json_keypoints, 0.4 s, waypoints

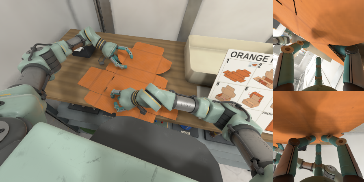R 341 208 862, 14 72 -68, -80 49 35, 21, tips 0 -18 146, 16 8 146, -17 10 147. L 579 246 881, 1 -86 -52, 42 47 -78, 59, tips 0 38 147, 32 -18 146, -32 -19 146. Base. Head 19 55. Camera 92 24 1363, 54 18 -82, 32 -95 0
{"right": {"points": [323.9, 122.0, 943.7, 357.2, 198.4, 855.0, 324.3, 218.6, 869.6], "thumb": [0.0, -18.0, 145.7], "index": [15.8, 8.3, 146.1], "middle": [-17.3, 9.9, 146.8]}, "left": {"points": [578.0, 348.4, 943.3, 595.9, 264.5, 850.6, 563.0, 226.9, 912.1], "thumb": [0.0, 38.4, 146.6], "index": [32.1, -18.4, 146.0], "middle": [-32.4, -18.7, 146.4]}, "base": [0.0, 0.0, 0.000], "head": [0.325, 0.966]}

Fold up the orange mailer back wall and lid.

{"right": {"points": [324.1, 123.4, 931.4, 364.5, 192.6, 836.5, 314.2, 224.3, 859.7], "thumb": [0.0, -37.0, 150.7], "index": [30.8, 12.1, 150.0], "middle": [-17.4, 9.8, 146.8]}, "left": {"points": [575.0, 350.2, 946.0, 599.6, 270.0, 845.3, 551.9, 222.8, 926.4], "thumb": [0.0, 55.0, 147.2], "index": [46.1, -26.4, 147.0], "middle": [-46.4, -26.7, 146.4]}}
